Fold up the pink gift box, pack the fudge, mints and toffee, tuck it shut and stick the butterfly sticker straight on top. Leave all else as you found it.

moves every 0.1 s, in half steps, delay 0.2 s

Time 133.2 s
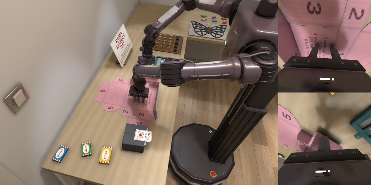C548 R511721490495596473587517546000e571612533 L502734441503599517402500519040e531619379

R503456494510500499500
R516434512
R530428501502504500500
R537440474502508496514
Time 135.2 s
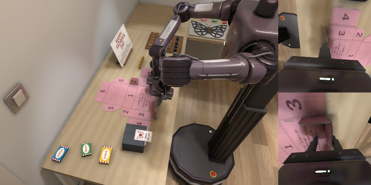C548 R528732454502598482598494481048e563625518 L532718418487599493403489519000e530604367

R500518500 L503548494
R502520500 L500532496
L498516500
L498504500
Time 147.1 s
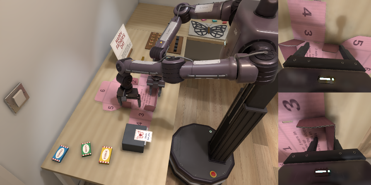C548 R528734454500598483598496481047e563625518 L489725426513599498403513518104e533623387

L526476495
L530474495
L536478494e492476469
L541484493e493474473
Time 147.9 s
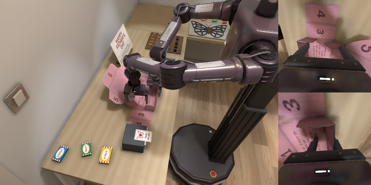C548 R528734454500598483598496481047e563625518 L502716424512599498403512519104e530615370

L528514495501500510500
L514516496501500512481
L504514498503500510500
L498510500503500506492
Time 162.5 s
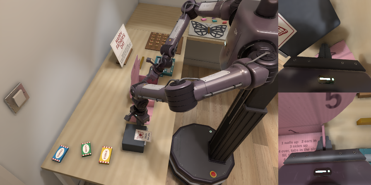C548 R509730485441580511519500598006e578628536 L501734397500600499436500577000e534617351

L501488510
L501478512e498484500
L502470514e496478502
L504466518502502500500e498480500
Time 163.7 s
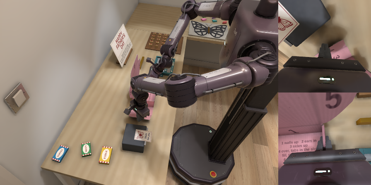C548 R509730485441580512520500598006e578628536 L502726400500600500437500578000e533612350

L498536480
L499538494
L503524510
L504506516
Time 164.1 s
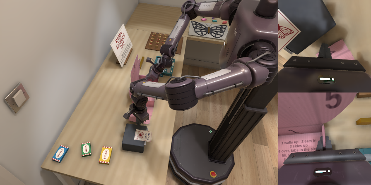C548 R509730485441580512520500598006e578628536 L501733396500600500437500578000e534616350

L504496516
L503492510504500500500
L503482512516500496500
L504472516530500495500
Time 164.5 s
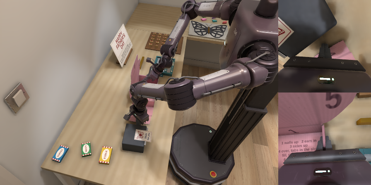C548 R509730485441580511519500598006e578628536 L501734398500600500437500578000e534616351

L507466521538500494500
L508466531538500494500
L510472547534502494500
L513478559528502495500
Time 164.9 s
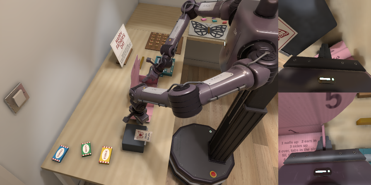C548 R509730485441580512519500598006e578628536 L502729400504598521436486576000e538615339

L512486549520500496500
L507490529514500498500
L504494514508500499500
hold
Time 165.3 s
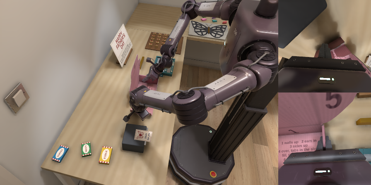C548 R509730485441580511519500598006e578628536 L503725410507592538436475573000e540617337

hold
L503526506502500500500
L503546508504502502500e492522521
L497526510504510516500
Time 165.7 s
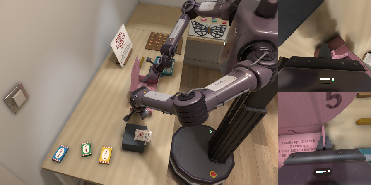C548 R509730485441580512519500598006e578628536 L503725411508591541436473572000e540618337

L489490513506520534510
L488472518505526542500
L488466521503530546530
L489468525502530548500
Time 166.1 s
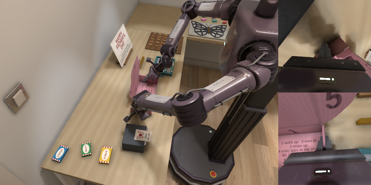C548 R509730485441580512519500598006e578628536 L502728413497590544449461577000e541618335

L487472528500528548539
L489478527498528549500
L487484528496526549500
L487490526493524547500
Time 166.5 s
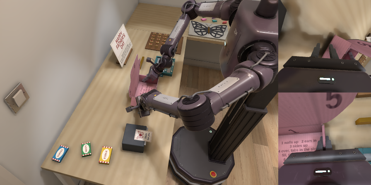C548 R509730486442580512521500598006e578628536 L500721419473584548490448585048e543616331

L487494528491524547493e501522506
L488496534491522543500
L490496539488516538486
L499498540485506524500
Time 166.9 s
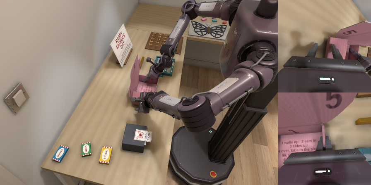C548 R509730486442580512521500598006e578628536 L497719424456575550519454587048e543619332

L508502537479498508500
L510506531474492503500
L509512525472490503500
L507516521470490503500
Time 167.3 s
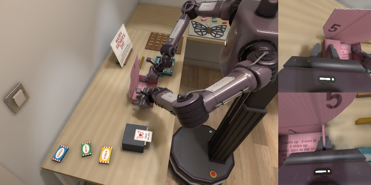C548 R509730486442580512521500598006e578628536 L497718432447573542529469591034e538620342

L506518517468488504497
L505520509470490505500
L505526505474492505500
L504528502484494502500
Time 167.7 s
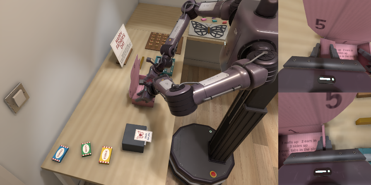C548 R509730485442580512520500598006e578628536 L498721437440578519521493597034e535626355

L502528498494496499487
L499524494
L502522496502500500490
L499518490500500500491
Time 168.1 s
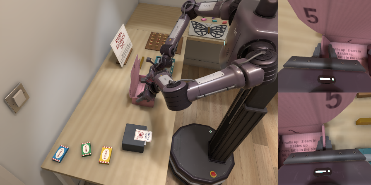C548 R509730485441580512520500598006e578628536 L499726436440579512519500598018e535630361

L501514492500500500495
L499510492500500500491
L499508492
hold
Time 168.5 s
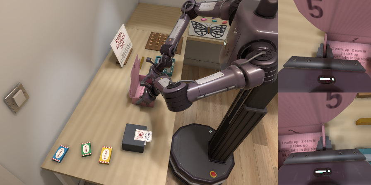C548 R509730485441580512520500598006e578628536 L498729435440579512519499598008e535630360

L499506492
hold
hold
hold
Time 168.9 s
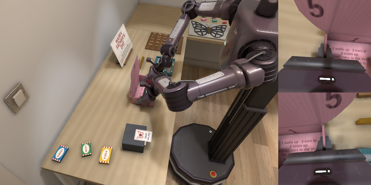C548 R509730485441580512520500598006e578628536 L499729435440579512519499598005e535630360

hold
L499510492500500502509
L499516492
L499518492
L499520492
L499518492498500502509
hold
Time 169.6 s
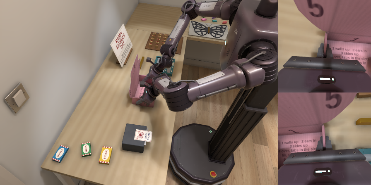C548 R509730485441580512520500598006e578628536 L499729435440579512519499598006e535630360

hold
R498506496503500506510 L495510495500500504510
R495494495503500506522 L496498496500500504521
R497450494501498506500 L493452495e494476487
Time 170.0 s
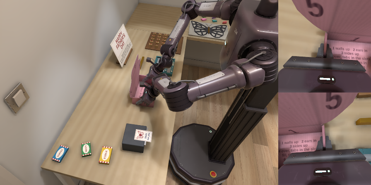C548 R509730485442580512520500598006e578628536 L499730435441580512519499598014e535630360

R503400494500492504524e514452531 L495400491500500504509e492454469
R519388494504478498500 L497376478500500500500
R533400492507462491506 L498378462499500494508
R539414491509452487500 L494386448499498490500
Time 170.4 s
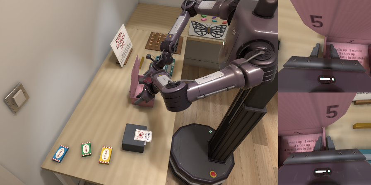C548 R509717484441580509515499599030e581620541 L497716433441580512519500598036e534623353

R541424491510444483500 L489394439499496488509
R541430493512442481500 L482410434498496486500
R540434497510442481500 L480430428496496486508
R529442507510440481503 L475456420496496486500e524468451
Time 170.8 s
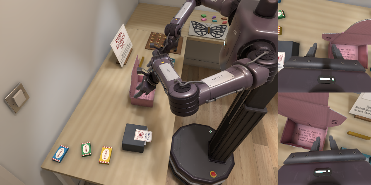C548 R518698483449586494476493597031e589608549 L495692422447584511518499598053e537612340

R514450518510440481500 L470482415498498486508e530480448
R494462535510440481500e496466496 L461512408498498486500e531496454
R477474549510440481500 L455534405496496486508e526508463
R459486561512442482500 L450548401499496488500e523508471
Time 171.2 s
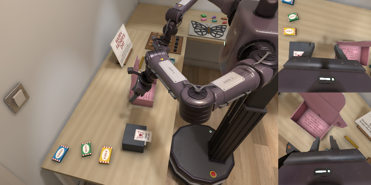C548 R522687486467593482435492576034e593600551 L489685404456590508516499599069e544608329

R448498572512442482500 L452558401499498488508
R443496577510442481503 L452554399497498488500
R446496573508446483500 L452554401497496488508
R467498544505466491500 L452554401499496488500
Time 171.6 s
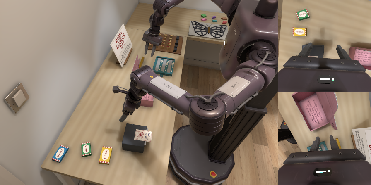C548 R512684501490597480408499539034e582594543 L478696382466594505514499599085e548610324

R490496515 L454552403499498488508
L462546414499498490500
L468536429499498492500
L476526450497498494500
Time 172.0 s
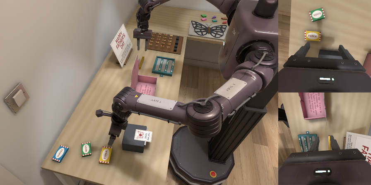C548 R506684508500598482402504520037e576593538 L466710358476597504511499599101e546614327

L484516468498498496500
L494508485
hold
hold
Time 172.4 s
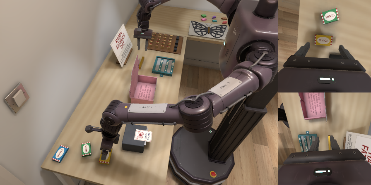C548 R506684508500598482402503520037e576593538 L461714350480598503510499599101e543616332

L504496500
hold
hold
R504500504 L504498502
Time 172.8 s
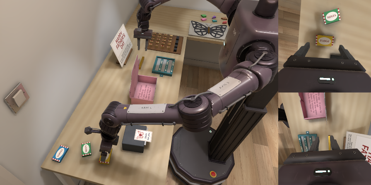C548 R506684508500598482402503520037e577593538 L461714350479598502510500599101e543616332

L506498503
hold
hold
hold
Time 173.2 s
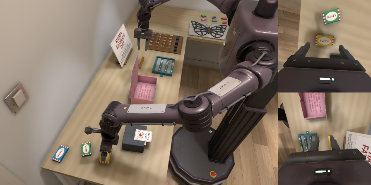C548 R506684509500598482402503520037e577593538 L462714350479598502510500599101e543616331

L498532500500500500497
L492564501
L492566501
L496552500
L502542500500500502497
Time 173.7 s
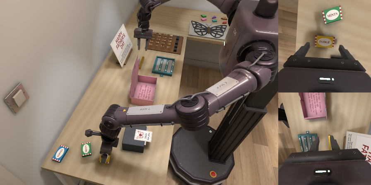C548 R506684509500598482402503520037e577593538 L460723350480598503510499599101e541622338

R504498502 L504534500
L504518500500500500497
hold
L504498502498500500497
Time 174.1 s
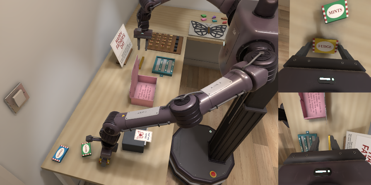C548 R506684509500598482402503520037e577593538 L460733350479598503510499599093e540627343

hold
L504496500500500500497
L504496500
L504496502500500500497
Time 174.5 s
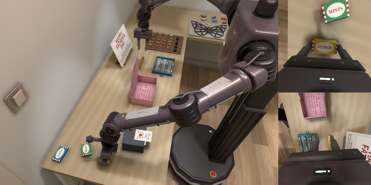C548 R506684509500598482402503520037e577593538 L460733350480598502510500599087e539627343

hold
L504498502500500502497
hold
L506498499500500500500
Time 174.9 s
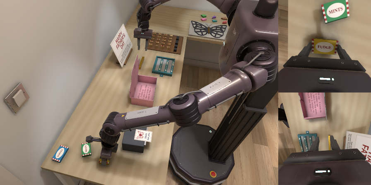C548 R506684509500598482402503520037e577593538 L459733350480598502510500599084e540627342

hold
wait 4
L506498499
hold
hold
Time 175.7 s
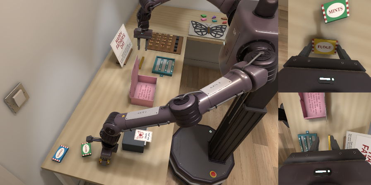C548 R506684509500598482402503520037e577593538 L460733350479598502510500599083e540627342

hold
L508450503500498500500
L513402511500496500500
L525390523500488500500e515440452
L545408539500480500500e515452460
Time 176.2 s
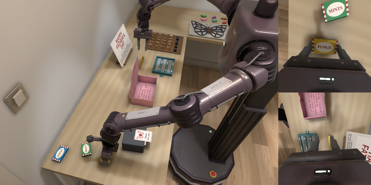C548 R506684509500598482402504520037e577593538 L460726350479598502509500600083e542621335

L559424558500472500500
L568436569500466500500
L573440574500464500500
L575440574500464498500
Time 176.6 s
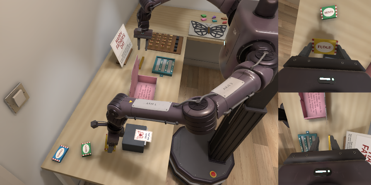C548 R506684509500598482402503520037e577593538 L473706362479598498489500599083e547613326

L575440576500462498500e487478512
L575442576500462500500e477460525
Re493504495 L577440578500464500500e472442535
L577442578500464498500e469428548
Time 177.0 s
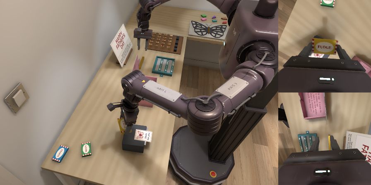C548 R506684509500598482402503520037e577593538 L487694376480598493465500594083e545607327

L573452576500462498500e467428562
L565462577500462498500e468434572
L554480580500464498500e468442586
L544502583500464500500e470452602
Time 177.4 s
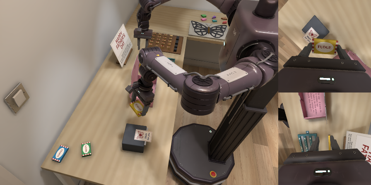C548 R506684509500598482402503520037e577593538 L503683393483598488440500580083e539592339

L530526587500464500500e471468616
L518542588500464498500e476486624
L508558590502466500500e480520619
L504568590502466500500e483554613
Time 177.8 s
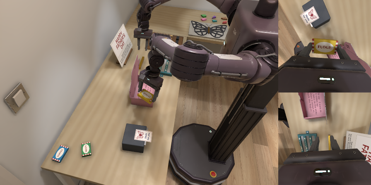C548 R506684509500598482402503520037e577593538 L511686412487598483420500561083e533584363

L502572590502466500500e490570608
L502570588502468502500e502570604
L503562580500470502500
L504550566500474500500
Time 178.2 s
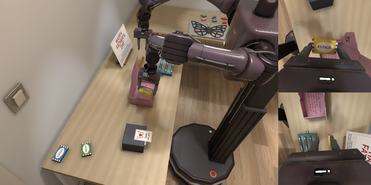C548 R506684509500598482402503520037e577593538 L511701433493598481407501537083e531597387

L503536546502482500500
L501524528502490502500
L499510512
hold
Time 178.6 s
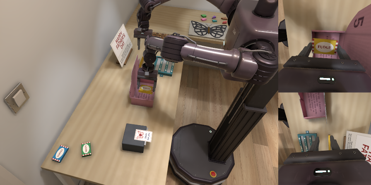C548 R506684509500598482402503520037e577593538 L512712446496598479402501521083e535607400

hold
hold
hold
hold
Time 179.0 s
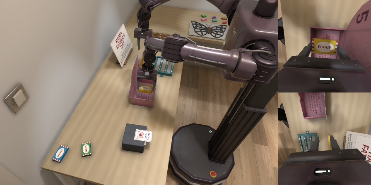C548 R506684509500598482402503520037e577593538 L511713448496598480402500520083e535607401

L502498496
L501498494
hold
L502498496500498500500
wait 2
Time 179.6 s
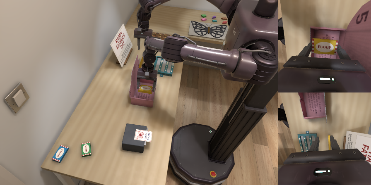C548 R506684509500598482402503520037e577593538 L511713447496598480402500520083e535607400

L495526495500498500500
L489554493500496500500
L493566495
L498564496
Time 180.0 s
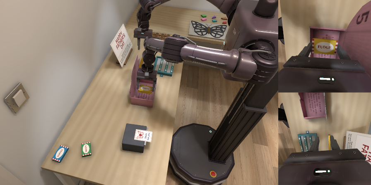C548 R506684509500598482402503520037e577593538 L510719447497598479402500518083e536612402

L502554498
L504536498500500502509
L504518498e511526507
hold
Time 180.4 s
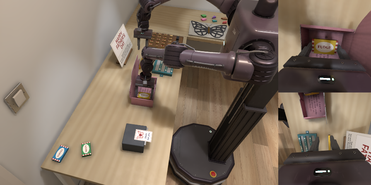C548 R506684509500598482402503520037e577593538 L509730447496598479402500518083e539621406

hold
hold
hold
L504488496
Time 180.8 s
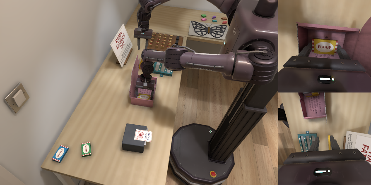C548 R506684509500598482402503520037e577593538 L509732446496598479402500518092e539622405

L503446492502502498500
L504404483502506498500
R504496496502500500500 L509402453502518498500
L513422424504532496500
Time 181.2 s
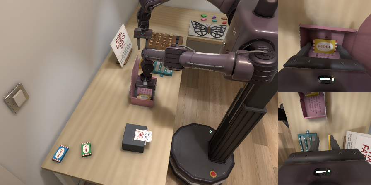C548 R506684509500598482402503520037e577593538 L509724446496598480402500519092e535614399

Re493500493 L513444400507542493500e476436384
L507460386507548493500
L491472384507552493500
L469482389507552493500
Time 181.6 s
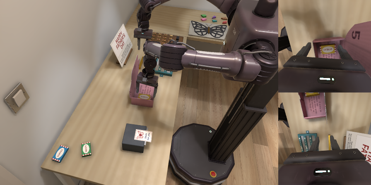C548 R506684509500598483402503520037e576593538 L511708425494599486412502548092e530599374

R502500500 L449492391507550491500
L435498393507550491500e519498421
L427498396507552493500e520514429
L430500397507552495497e519518441
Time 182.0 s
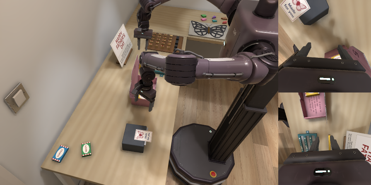C548 R506684509500598483402503520037e577593538 L503705404496600493434503575092e534595351

L439500406505546495500e515520458
L449498421504538496500e508516479
L463498444504528498500e503518490
L478498466502518500500e500518498
